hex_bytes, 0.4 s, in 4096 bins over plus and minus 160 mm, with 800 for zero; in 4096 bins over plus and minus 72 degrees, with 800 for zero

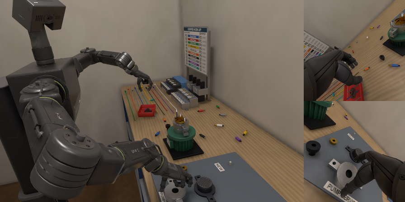R 31 549 548, 0 100 0, 98 0 22, 81, tips 13 -10 103, 20 89 104, 5 90 105, -8 34 55, -18 33 50. L -73 364 1100, 0 100 0, -98 0 -22, 32, tips 12 -17 104, 20 -61 105, 5 -62 105, -8 -34 56, -18 -33 50. Base. Camera 604, -3 37 93, 100 9 0

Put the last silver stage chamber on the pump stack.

8068038FB8018007F921E7FF88380C80178980680177E7FF8008008008008008008008008008008008009B3800800800800800800800800800800800800800800800800800800
